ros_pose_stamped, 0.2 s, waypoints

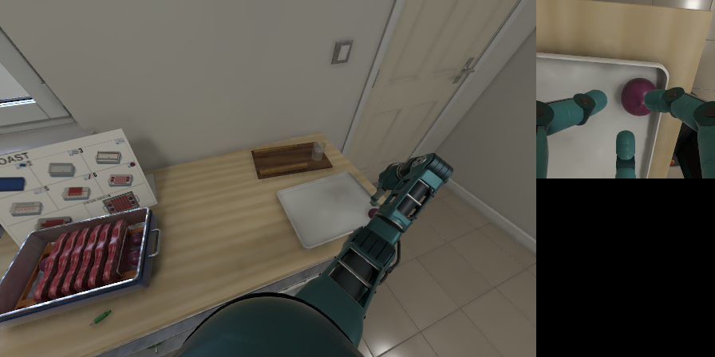R 528 -411 75, 3 -1 -100, -100 9 -3, 40, tips 0 -28 153, 24 14 153, -25 14 152. Base. Head 0 47. Camera 110 0 639, 68 0 -73, 0 -100 0
pose: {position: {x: 0.5280, y: -0.4107, z: 0.0746}, orientation: {x: -0.675, y: 0.738, z: -0.011, w: 0.007}}
gripper: {position: 0.0400}
thumb: {thumb_x: 0.0000, thumb_y: -0.0281, thumb_z: 0.1526}
index: {index_x: 0.0243, index_y: 0.0140, index_z: 0.1527}
middle: {middle_x: -0.0249, middle_y: 0.0144, middle_z: 0.1524}
base: {forward: 0.0000, left: 0.0000, turn_left: 0.000}
head: {pan: -0.001, tilt: 0.821}

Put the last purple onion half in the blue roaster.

pose: {position: {x: 0.5108, y: -0.4078, z: 0.0544}, orientation: {x: -0.674, y: 0.738, z: -0.006, w: 0.001}}
gripper: {position: 0.0401}
index: {index_x: 0.0243, index_y: 0.0146, index_z: 0.1528}
middle: {middle_x: -0.0248, middle_y: 0.0145, middle_z: 0.1525}
